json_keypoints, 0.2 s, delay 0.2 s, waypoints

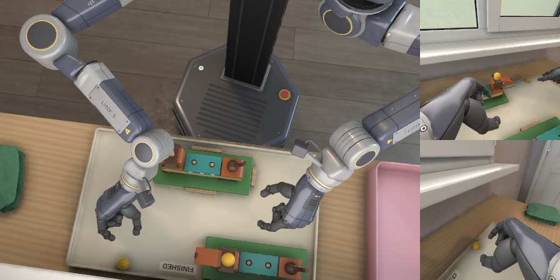R 652 -97 125, 50 32 -80, 53 -85 0, 24, tips 15 19 124, 15 74 125, 7 44 74, -10 40 66, -22 39 60. L 504 180 191, 12 -57 -81, -98 -21 0, 30, tips 15 -16 124, 15 -79 126, 7 -43 74, -10 -40 66, -21 -39 60. Base. Camera 645 103 1053, -27 -9 -96, -33 94 0
{"right": {"points": [591.6, -135.6, 221.7, 640.1, -78.6, 125.3, 663.7, -116.3, 125.1], "thumb": [15.2, 19.4, 124.3], "index": [15.5, 74.0, 125.3], "middle": [6.6, 43.8, 74.4], "ring": [-9.8, 40.0, 65.9], "little": [-21.5, 39.0, 59.7]}, "left": {"points": [489.2, 249.0, 288.0, 479.0, 174.8, 190.9, 528.3, 185.3, 190.9], "thumb": [14.9, -15.6, 123.9], "index": [15.2, -78.7, 125.6], "middle": [6.5, -43.3, 73.7], "ring": [-9.7, -40.3, 66.2], "little": [-21.0, -38.7, 59.8]}, "base": [0.0, 0.0, 0.000]}

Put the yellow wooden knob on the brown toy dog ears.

{"right": {"points": [602.8, -127.0, 198.0, 660.7, -77.4, 102.6, 678.5, -118.3, 102.6], "thumb": [15.1, 18.5, 124.4], "index": [15.2, 74.8, 125.6], "middle": [6.6, 43.8, 74.5], "ring": [-9.7, 39.8, 66.1], "little": [-20.9, 38.9, 59.8]}, "left": {"points": [489.0, 248.5, 287.4, 478.7, 174.3, 190.3, 528.2, 184.7, 190.2], "thumb": [14.8, -15.7, 123.9], "index": [16.4, -79.1, 125.8], "middle": [6.5, -43.2, 73.8], "ring": [-9.8, -40.4, 65.9], "little": [-20.7, -38.6, 59.8]}, "base": [-0.3, 0.4, 0.000]}
